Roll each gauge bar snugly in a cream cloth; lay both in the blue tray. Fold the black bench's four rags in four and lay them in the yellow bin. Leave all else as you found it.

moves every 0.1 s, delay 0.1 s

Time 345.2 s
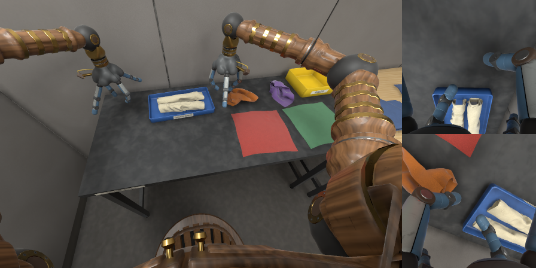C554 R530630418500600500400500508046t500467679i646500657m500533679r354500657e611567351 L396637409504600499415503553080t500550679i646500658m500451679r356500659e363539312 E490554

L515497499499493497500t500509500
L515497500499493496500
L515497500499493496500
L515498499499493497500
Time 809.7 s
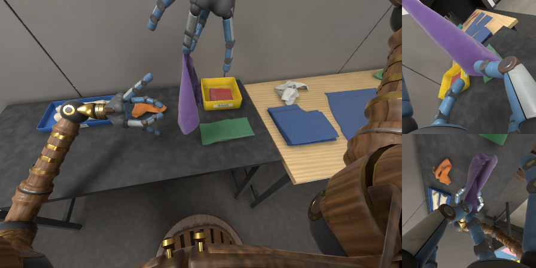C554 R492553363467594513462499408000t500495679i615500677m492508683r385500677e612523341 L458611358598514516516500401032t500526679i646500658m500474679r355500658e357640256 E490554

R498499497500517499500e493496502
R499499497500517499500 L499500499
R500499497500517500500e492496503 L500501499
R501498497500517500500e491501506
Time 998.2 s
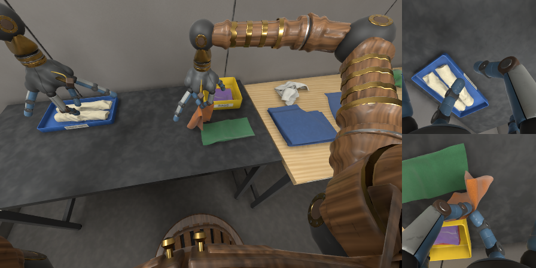C554 R502623379499600500434499575000t500494676i639500661m501513675r360500661e603546354 L379608360500600499533499406030t500525679i646500657m500475679r354500658e334541266 E490554

R521501505500510499500e512499494
R521501506500510500500e513499493
R520501506500511500500
R520500506500511500500
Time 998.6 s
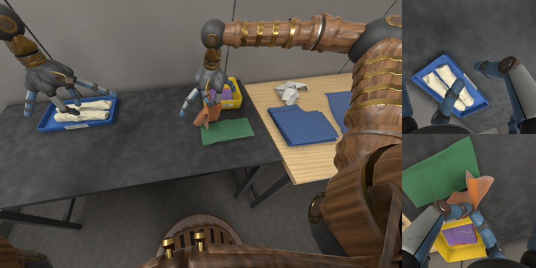C554 R511623382500600500448500585000t500494676i639500661m501513675r360500661e609545350 L379607360500600499533499406030t500525679i646500657m500475679r354500658e334540266 E490554

R521501506500511500500
R521501506500511500500m499493496
R520501505500511500500e512501493
R520501505500511500500e512497492
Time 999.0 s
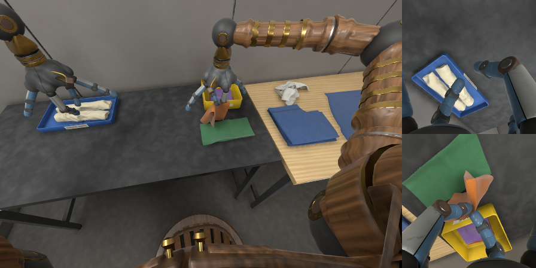C554 R519624385500600500463500593000t500494676i639500661m501513675r360500661e616546346 L379607360500600499533499406030t500525679i646500657m500475679r354500658e333540266 E490554

R521501506500511500500
R520500506500511500500
R520501506500510500500
R518501505500509500500
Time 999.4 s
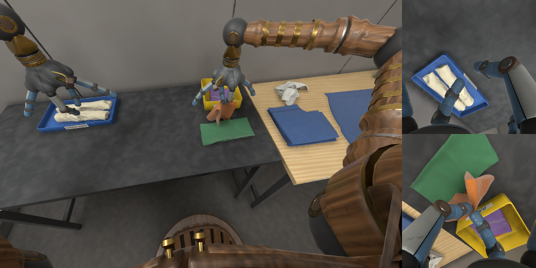C554 R528624388500600500480500598000t500494676i639500661m501513674r360500661e621545342 L379607360500600499533499406030t500525679i646500657m500475679r354500658e333541266 E490554

R515500503500508500500
R510500502500505500500
R507500501500503500500
hold
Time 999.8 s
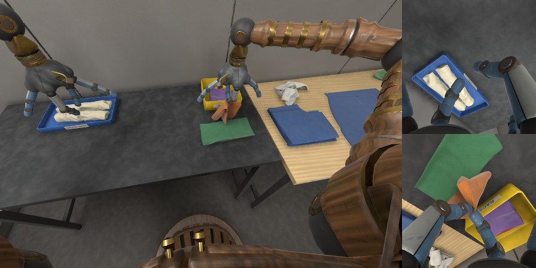C554 R534625389499600500490500600000t500494676i639500661m501513674r360500661e626546339 L379607360500600499533499406030t500525679i646500657m500475679r354500658e333541266 E490554

hold
hold
hold
hold
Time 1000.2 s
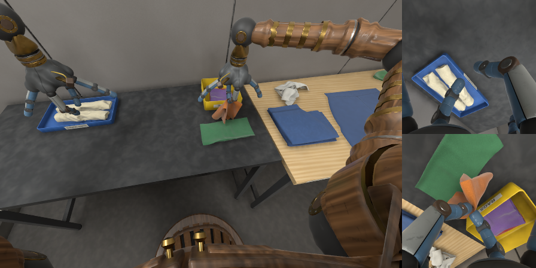C554 R534625389499600500490500600000t500494676i639500661m501513674r360500661e626546339 L379607360500600499533499406030t500525679i646500657m500475679r354500658e333541266 E490554

hold
hold
hold
hold
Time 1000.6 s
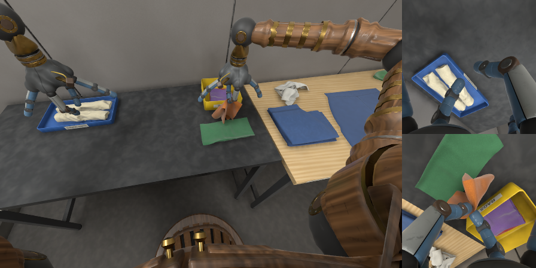C554 R534625389499600500490500600000t500494676i639500661m501513674r360500661e626546339 L379607360500600499533499406030t500525679i646500657m500475679r354500658e333541266 E490554

hold
hold
hold
hold
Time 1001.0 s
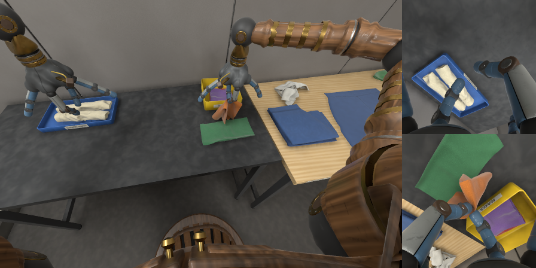C554 R534625389499600500490500600000t500494676i639500661m501513674r360500661e626546339 L379607360500600499533499406030t500525679i646500657m500475679r354500658e333541266 E490554

hold
hold
hold
hold
hold
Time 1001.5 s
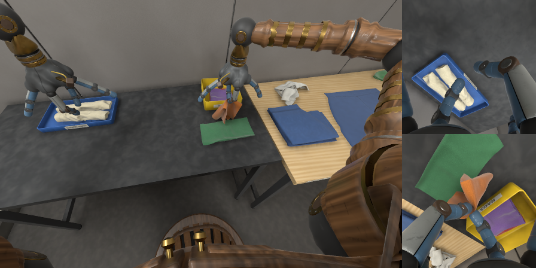C554 R534625389499600500490500600000t500494676i639500661m501513674r360500661e626546339 L379607360500600499533499406030t500525679i646500657m500475679r354500658e333541266 E490554

hold
hold
hold
R500499499501501500500
R500500500500502500500
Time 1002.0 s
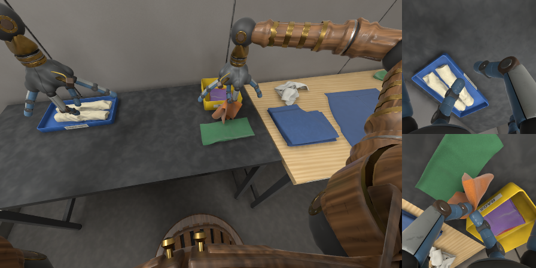C554 R534625389499600500490500600000t500494676i639500661m501513674r360500661e626546339 L379607360500600499533499406030t500525679i646500657m500475679r354500658e333541266 E490554

R501500502500503500500
R501500504500505500500 L501499499
R500500504500507500500e494498504
R500501505500508500500e494498504
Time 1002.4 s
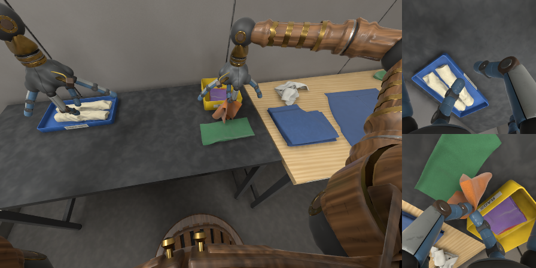C554 R534625391500600500497500600000t500494676i639500661m501513674r360500661e625545340 L379607360500600499533499406030t500525679i646500657m500475679r354500658e333540267 E490554

R501501505500508500500
R500501505501508500500
R500500506501508500500
R500500506500508500500
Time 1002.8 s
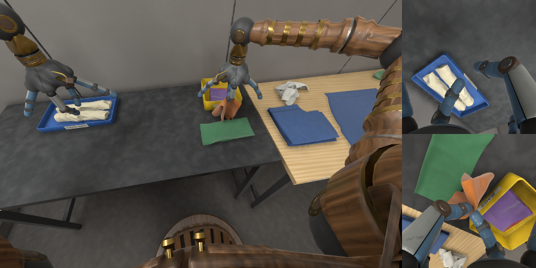C554 R534626393500600500508500600000t500494676i639500661m501513674r360500661e624545340 L379607360500600499533499406030t500525679i646500657m500475679r354500658e333540266 E490554

R500501505500508500500
R500501505500508500500
R501501506500508501500
R501501507500508501500
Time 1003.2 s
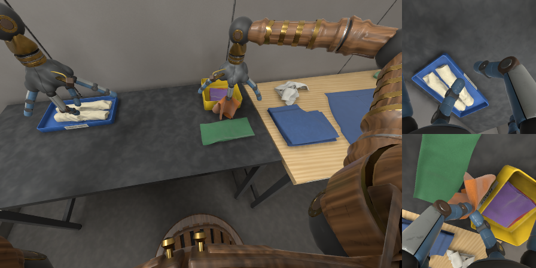C554 R534626396500600500520500598000t500494676i639500661m501514675r360500661e622545342 L379607360500600499533499406030t500525679i646500657m500475679r354500658e333540266 E490554

R501502507500508500500e493499505
R500503509500507499500
R499503511500507500500
R499504512500506500500
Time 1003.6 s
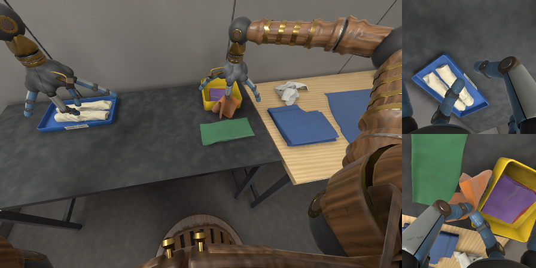C554 R534628400500600499532501595000t500495676i639500661m501514675r360500661e620545343 L379608360500600499533499406030t500525679i646500657m500475679r354500658e333541267 E490554

R500504512500506500500
R500503511499507500500
R500503511499507500500
R500504512500506500500
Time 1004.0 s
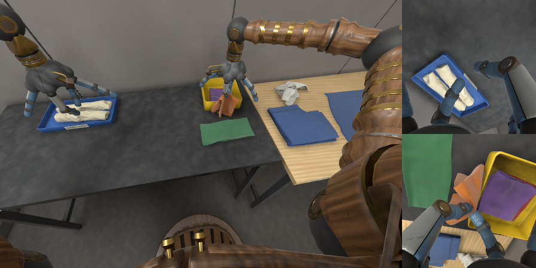C554 R533630406500600497543503590000t500495676i639500661m501514675r360500661e617548346 L379608360500600499533499406030t500525679i646500657m500475679r354500658e333541266 E490554

R500504512500506500500
R500504511499504500500e489503507
R500504511
R500503512500500499500
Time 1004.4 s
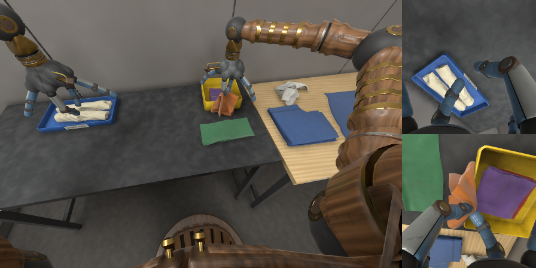C554 R533632411500600496549504587000t500495676i639500661m501514675r360500661e614549348 L379608360500600499533499406030t500525679i646500657m500475679r354500658e333541266 E490554

R499504512499500499500
R499504512499500500500
R499504512499500500500
R499503511
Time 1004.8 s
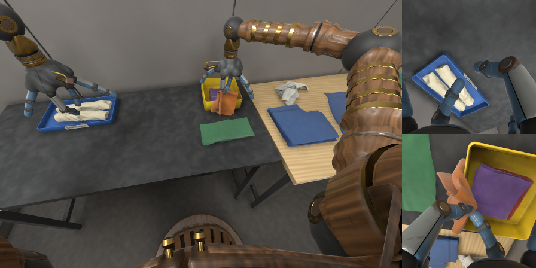C554 R532634418500600494549505587000t500495676i639500661m501514675r360500661e608552352 L379608360500600499533499406030t500525679i646500657m500475679r354500658e333540266 E490554

R500504511499500500500
R500503509
R500502508
R500501506
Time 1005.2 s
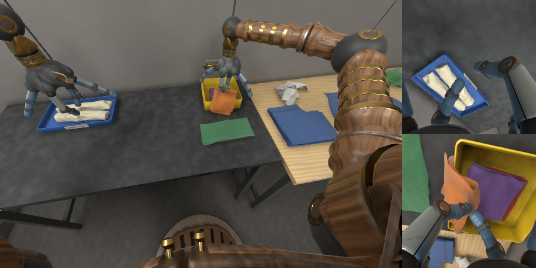C554 R532636422500600492549507587000t500495676i639500661m501514675r360500661e605554354 L379608360500600499533499406030t500525679i646500657m500475679r354500658e333540266 E490554

R500501503500500500500
hold
hold
hold
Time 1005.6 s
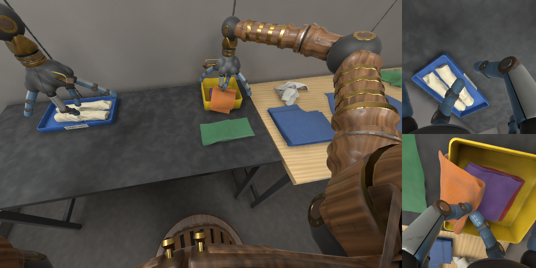C554 R532637424500600492549507587000t500495676i639500661m501514675r360500661e604555354 L379608360500600499533499406030t500525679i646500657m500475679r354500658e333540266 E490554

R501499500
hold
hold
hold
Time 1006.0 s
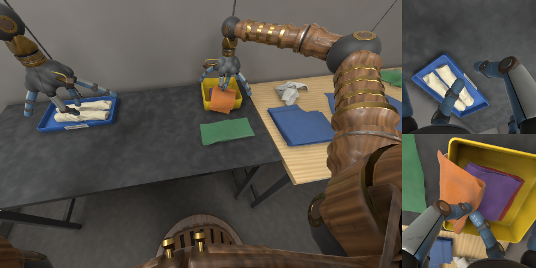C554 R532637424500600492549507587000t500495676i639500661m501514675r360500661e603555354 L379607360500600499533499406030t500525679i646500657m500475679r354500658e333540266 E490554

hold
hold
hold
hold
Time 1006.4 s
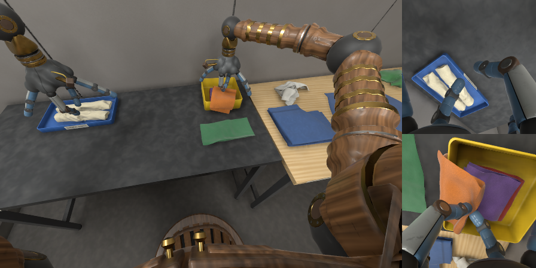C554 R532637424500600492549507587000t500495676i639500661m501514675r360500661e603555354 L379608360500600499533499406030t500525679i646500657m500475679r354500658e333540266 E490554

R501500501499499500500
R501501503499497500500e491502504
R500502506499495501500e488503506
R499503508498494501500
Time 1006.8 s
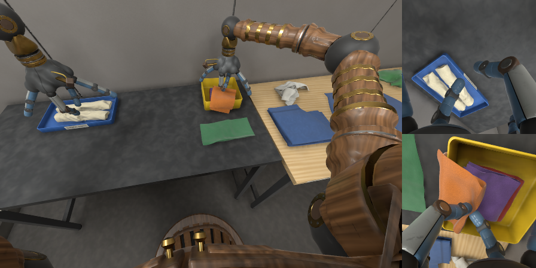C554 R532637425501600491547508588000t500495676i639500661m501514675r360500661e602555355 L379607360500600499533499406030t500525679i646500657m500475679r354500658e333540266 E490554

R499503509498493501500
R499504510499492501500
R500504510499491500500
R499503510499491500500
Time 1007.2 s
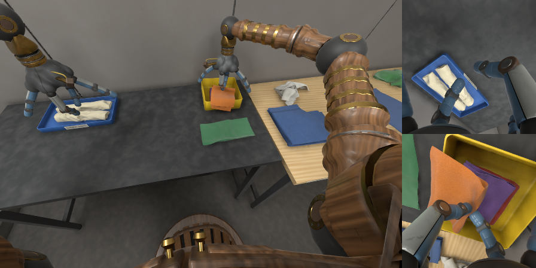C554 R531639429500599488537511592000t500495676i639500661m501514675r360500661e597558357 L379608360500600499533499406030t500525679i646500657m500475679r354500658e334540266 E490554

R500503510499492501500
R500504510498492501500
R500505510498493501500
R499505510499493501500
